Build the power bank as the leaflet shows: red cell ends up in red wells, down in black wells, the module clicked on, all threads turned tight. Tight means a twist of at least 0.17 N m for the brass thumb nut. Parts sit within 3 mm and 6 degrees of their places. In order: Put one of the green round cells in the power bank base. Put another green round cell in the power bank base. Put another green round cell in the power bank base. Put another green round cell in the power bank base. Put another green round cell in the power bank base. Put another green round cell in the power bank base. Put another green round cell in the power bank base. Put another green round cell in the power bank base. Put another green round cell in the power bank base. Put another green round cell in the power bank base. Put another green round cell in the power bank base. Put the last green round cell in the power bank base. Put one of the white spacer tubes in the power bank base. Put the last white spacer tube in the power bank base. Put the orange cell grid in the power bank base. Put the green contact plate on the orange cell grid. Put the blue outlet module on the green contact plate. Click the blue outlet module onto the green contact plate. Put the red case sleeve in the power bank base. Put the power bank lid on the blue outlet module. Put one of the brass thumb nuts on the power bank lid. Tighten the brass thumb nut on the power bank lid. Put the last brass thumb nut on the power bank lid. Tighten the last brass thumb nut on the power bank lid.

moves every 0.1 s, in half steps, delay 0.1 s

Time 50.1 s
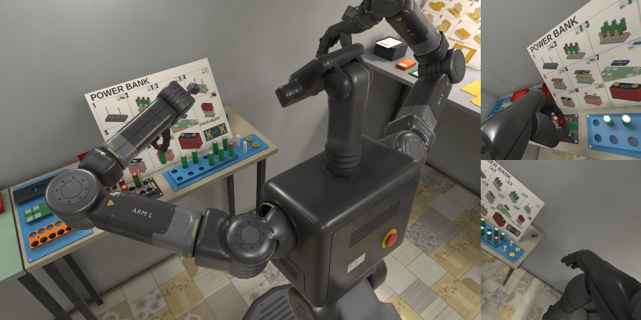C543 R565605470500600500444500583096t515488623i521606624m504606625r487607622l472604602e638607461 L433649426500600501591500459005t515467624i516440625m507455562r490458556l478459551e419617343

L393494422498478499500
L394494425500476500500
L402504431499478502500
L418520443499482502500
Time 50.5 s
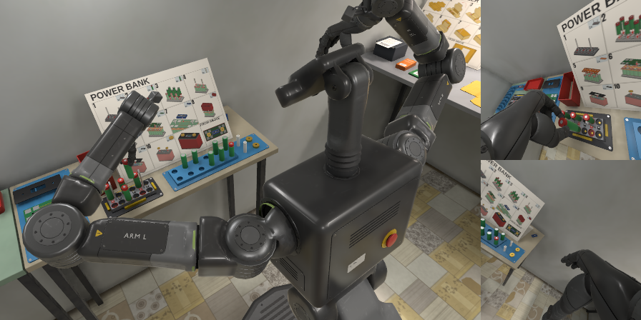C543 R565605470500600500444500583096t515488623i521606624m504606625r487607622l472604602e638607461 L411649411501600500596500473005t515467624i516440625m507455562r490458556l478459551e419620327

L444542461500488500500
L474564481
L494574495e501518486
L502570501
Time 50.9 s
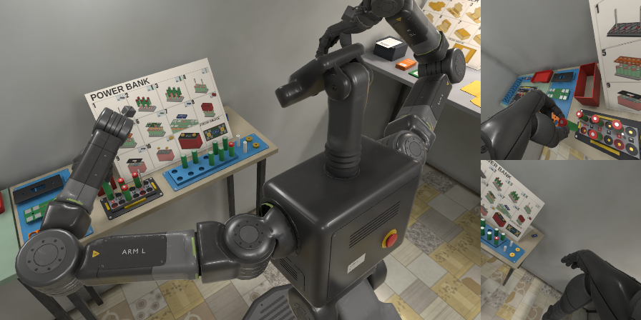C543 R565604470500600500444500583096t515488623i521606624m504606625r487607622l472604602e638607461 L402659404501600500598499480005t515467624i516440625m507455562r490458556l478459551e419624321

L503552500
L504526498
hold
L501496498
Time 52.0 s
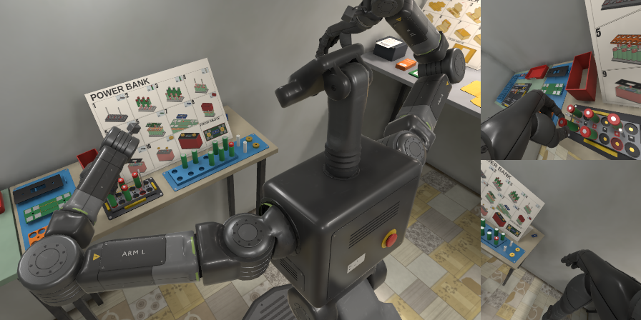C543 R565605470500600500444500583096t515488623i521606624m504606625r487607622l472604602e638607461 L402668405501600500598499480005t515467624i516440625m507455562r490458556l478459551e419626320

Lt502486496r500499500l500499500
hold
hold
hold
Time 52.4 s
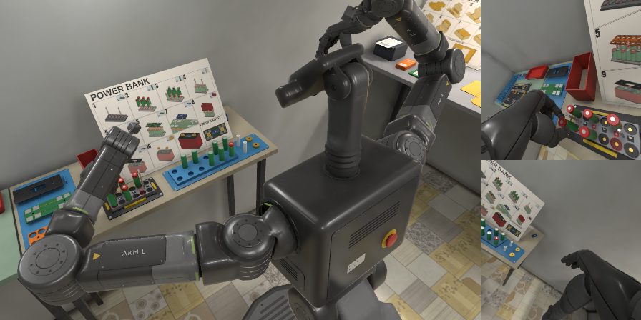C543 R565605470500600500444500583096t515488623i521606624m504606625r487607622l472604602e638607461 L402668405501600500598499480005t516467624i515440625m507455562r490457556l478458551e419626321

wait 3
L504500498
L504504498
L501506498
L501508498
L501510498
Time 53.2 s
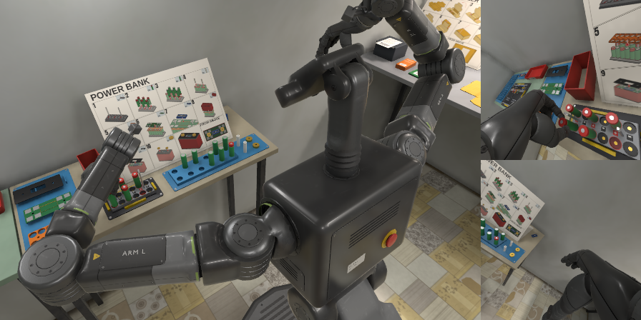C543 R565605470500600500444500583096t515488623i521606624m504606625r487607622l472604602e638607461 L402669405500600500598500480005t516467624i515440625m507455562r490457556l478458551e419627321

L501510498
L501508498
hold
hold
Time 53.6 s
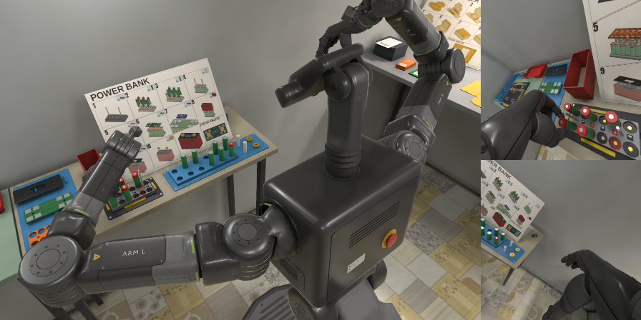C543 R565605470500600500444500583096t515488623i521606624m504606625r487607622l472604602e638607461 L402671405501600500598499480005t516467624i515440625m507455562r490457556l478458551e419627320

hold
L501498498t501489497i502510497
Lt500496499i500503499
Lt500501500i500499500
L500494500t500501500i500499500
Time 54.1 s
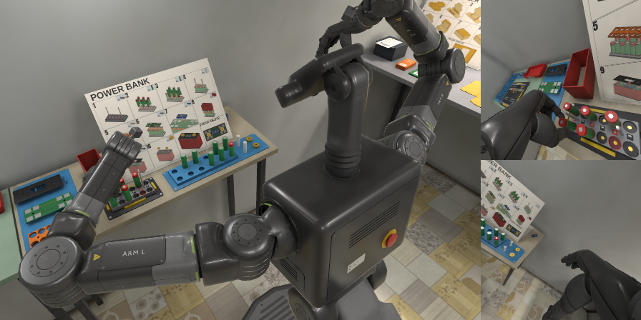C543 R565605470500600500444500583096t515488623i521606624m504606625r487607622l472604602e638607461 L402671405501600500598500480006t516468624i515439625m507455562r490457556l478458551e419627320

L500480500t500502500i500499500
L501460498t500502500i500499500
L501438498
L509426502500502500500t500502500i500498500m500500502r500501502l500501501
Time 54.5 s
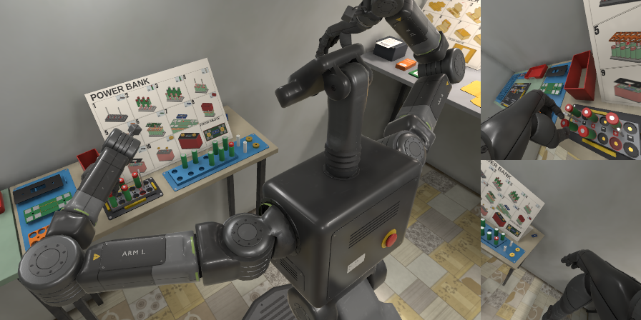C543 R565605470500600500444500583096t515488623i521606624m504606625r487607622l472604602e638607461 L402667405501600500598500480009t515470624i515437626m507455562r490457556l478458551e419626321

L541440526500508500500t500502500i500497500m500503504r500501504l501502505e497476530
L580462550500516500500m500501505r500501503l500501503e496474555
L605486569499520502500m500501507r500501506l501501505e495482574
L613500573499520502500t500501500m500500506r500501505l501501504e498488586
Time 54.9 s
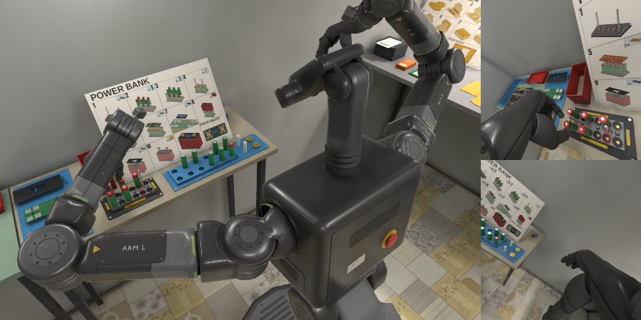C543 R565604470500600500444500583096t515488623i521606624m504606625r487607622l472604602e638606461 L412656411500600500596500473012t515472624i515434626m507456567r490458560l478460555e418621330

L615508574500520500500m500499504r500501505e503486592
L613508573501520498500m500500502r500500502l500501502
L613508573501520498500m499500502r500500502
L614510571500520500500l500500501
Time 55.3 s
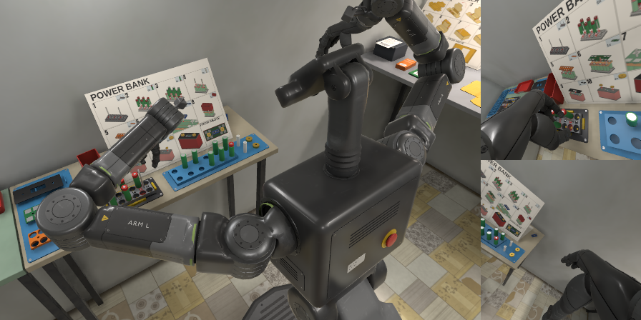C543 R565605471500600500444500583096t515488623i521606624m504606625r487607622l472604602e638607461 L432658424500600500592500461013t515473624i515434626m507456572r490460565l479461559e419619345

L614510571500520500500m500500502e533494610
L613510573500520500500e541492608
L611508571501520498500m500500501e549492604
L613510573501520498500e556496602
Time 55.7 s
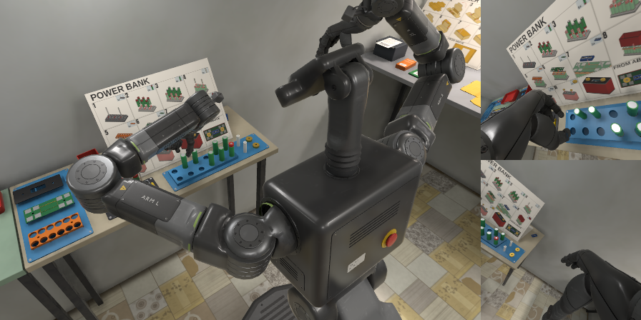C543 R565605471500600500444500583096t515488623i521606624m504606625r487607622l472604602e638607461 L457660441500600500585500448013t515473624i516434626m507457574r490459566l478461559e428618371

L616510572501520498500
L610512570502518501500
L597520561502516501500
L580530550501514498500
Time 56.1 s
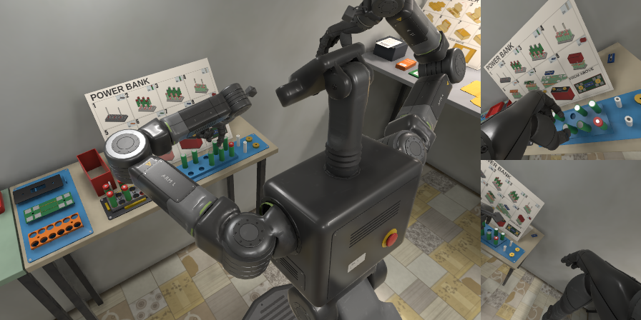C543 R565605471500600500444500583096t515488623i521606624m504606625r487607622l472604602e638606461 L480663456499600500578500437013t515473624i516434626m506457574r490459566l478461559e441619390

L547542528501508498500e532516534
L517548508e512520514
L500532497
hold
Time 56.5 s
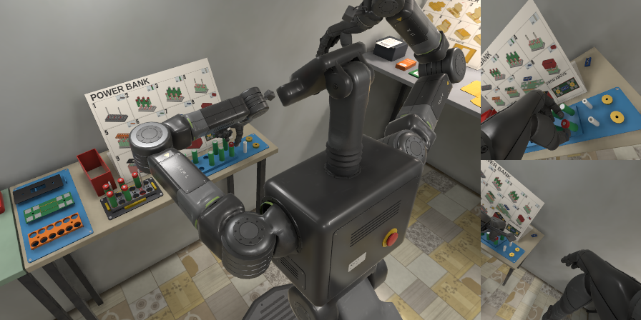C543 R565605471500600500444500583096t515488623i521606624m504606625r487607622l472604602e638606461 L488672461500600500575500434013t515473624i516434626m506457574r490459566l478461559e445623394

hold
hold
hold
hold
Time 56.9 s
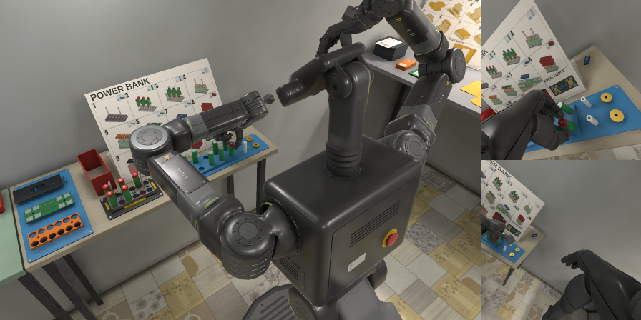C543 R565605471500600500444500583096t515488623i521606624m504606625r487607622l472604602e638606461 L488672461500600500575500434013t515473624i516434626m506457574r490459566l478461559e445623394

L497498498
hold
L498498496
hold
hold
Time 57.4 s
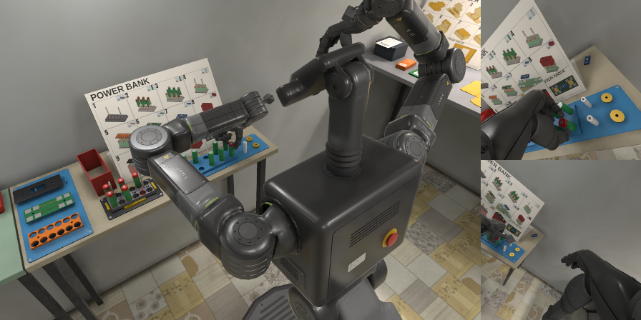C543 R565605471500600500444500583096t515488623i521606624m504606625r487607622l472604602e638606461 L488672461500600500575500434013t515473624i516434626m506457574r490459566l478461559e444623394

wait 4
Lt500495500i500505500
hold
L498496499t500495500i500506500
Lt500496500i501506500
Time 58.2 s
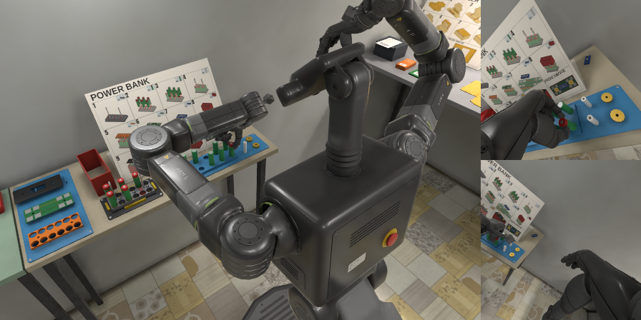C543 R565605471500600500444500583096t515488623i521606624m504606625r487607622l472604602e638606461 L488672461500600500575500434007t515469625i516438626m506457574r490459566l478461559e444623394

Lt500498499i500504499
L500498497t500492498i501508497m500500498r500500498l501500499
Lt501486495i502513495m500500497r500500497l501500497
Lt501485495i502513495
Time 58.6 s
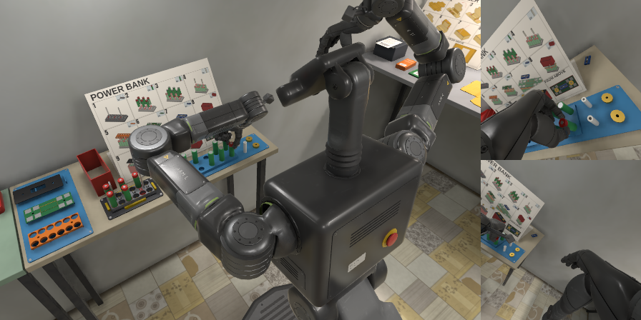C543 R565605471500600500444500583096t515488623i521606624m504606625r487607622l472604602e638606461 L488672461500600500575500434005t515468624i516440625m506457573r490459565l479461558e444623394

Lt501484495i502513495m500500497r500500497l501500497
Lt501486496m500500497r500500497l501500497
Lm500500497
Lm500500497r500500497l500500498
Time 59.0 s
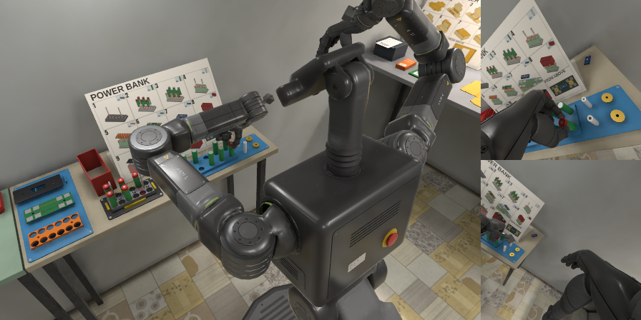C543 R565605471500600500444500583096t515488623i521606624m504606625r487607622l472604602e638606461 L488672461500600500575500434005t515468624i516440625m506456569r490460561l479461554e444623394

Lm500500497l500500498
L500496497
L500482497m500500497r500499497l500499498
L500456497
L500428497
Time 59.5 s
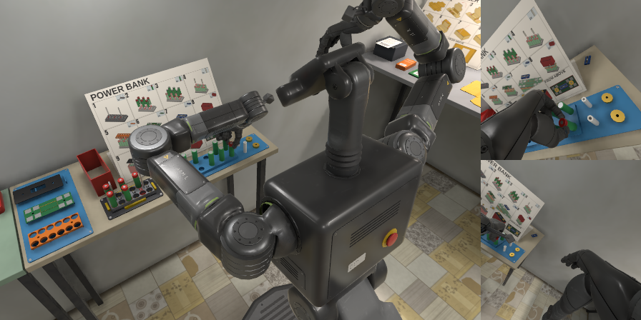C543 R565605471500600500444500583096t515488623i521606624m504606625r487607622l472604602e638606461 L488670461500600500575500434005t515468624i516440625m506456566r490459558l479460552e445621394

L500406497m500499498r499499499l500499499e508434493
L481404486500496500500e498418476
L451422466500486500500e481424456
L419452444500478500500t502485496r500498499l500499500e461446436
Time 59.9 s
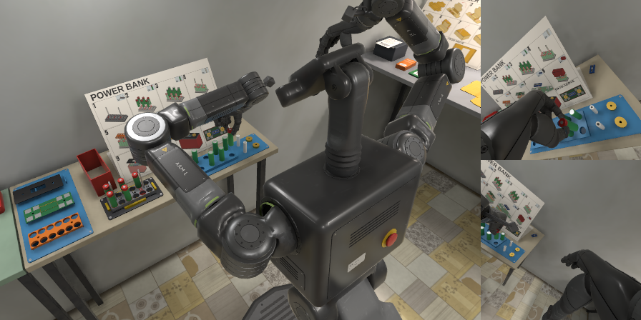C543 R565605471500600500444500583096t515488623i521606624m504606625r487607622l472604602e638606461 L486653459500600500576500435005t515468624i516440625m506455563r490458557l478459551e443608389

L401478433500476500500e448474426
L395492431500478500500e443494419
L393498429500478500500e443508417
L394496428500478500500e448510413
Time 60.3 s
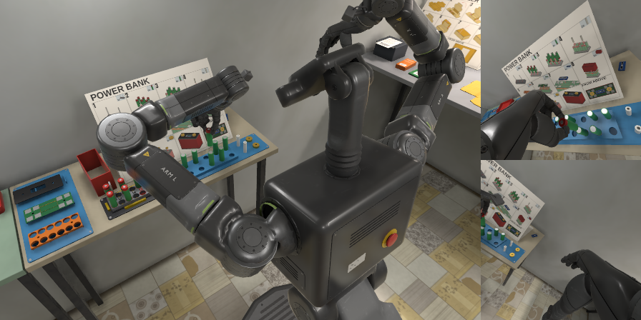C543 R565605470500600500444500583096t515488623i521606624m504606625r487607622l472604602e638606461 L466650447500600500585500448005t515467624i516440625m506455563r490457556l478458551e432605373

L394498428500478500500e453514412
L394496428500476500500e462512411
L393498429499476502500
L393496429499478502500
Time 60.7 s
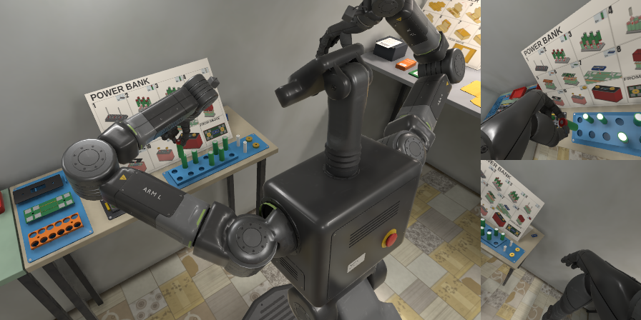C543 R565605470500600500444500583096t515488623i521606624m504606625r487607622l472604602e638607461 L445649433500600501593500462005t515467624i516439625m506455563r490457556l478458551e424608355

L395494431500478500500
L405500436500480500500
L420516447500482500500e489518439
L446540465499488502500e492520457
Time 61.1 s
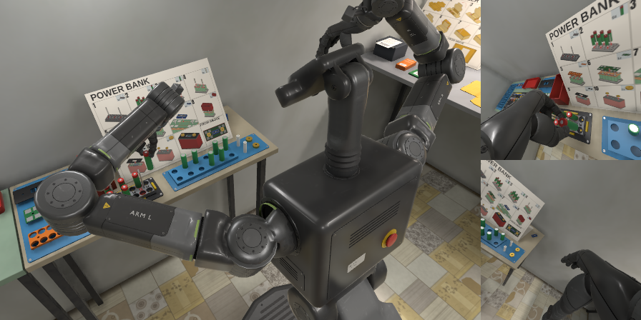C543 R565605470500600500444500583096t515488623i521606624m504606625r487607622l472604602e638607461 L427649422500600501597500474005t515467624i516439625m506455563r490457556l478458551e420611342

L475562484e494522478
L496574495
L503572500500500500500
L503552500
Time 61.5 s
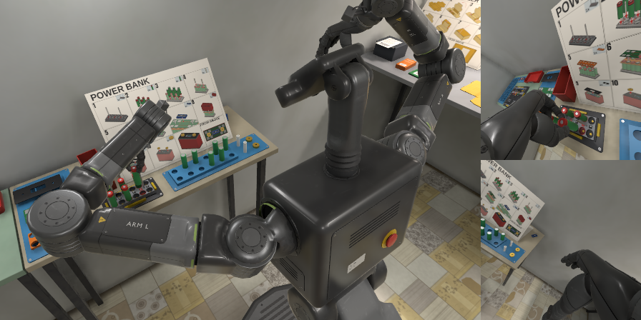C543 R565605470500600500444500583096t515488623i521606624m504606625r487607622l472604602e638607461 L420662417500600500598500479005t515467624i516439625m506455563r490457556l478458551e419617337

L501526498
hold
hold
hold
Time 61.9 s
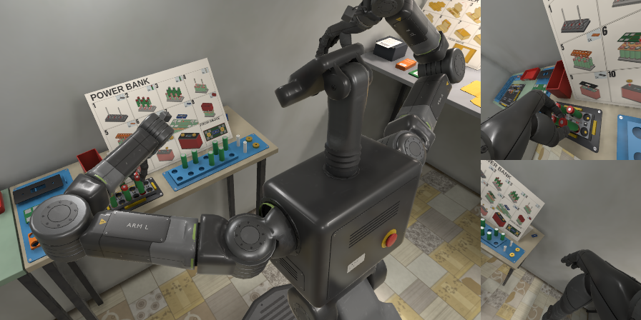C543 R565605470500600500444500583096t515488623i521606624m504606625r487607622l472604602e638607461 L420668417500600500598500480005t515467624i516439625m506455563r490457556l478458551e418619337

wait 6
L503498500
hold
hold
hold
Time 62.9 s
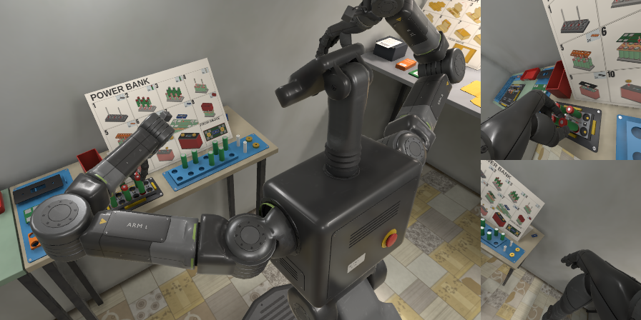C543 R565605470500600500444500583096t515488623i521606624m504606625r487607622l472604602e638607461 L420668418500600500598500480005t515467624i516439625m506455563r490457556l478458551e418619337

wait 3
L501498496
L504500495
L504502495
L502506497
L500508497
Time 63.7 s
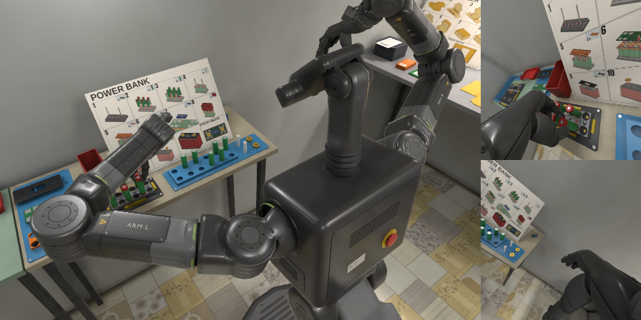C543 R565605470500600500444500583096t515488623i521606624m504606625r487607622l472604602e638607461 L421668417500600500598500480005t515467624i516439625m506455563r490457556l478458551e418619337

L501510498
L501508498
L502508497
hold
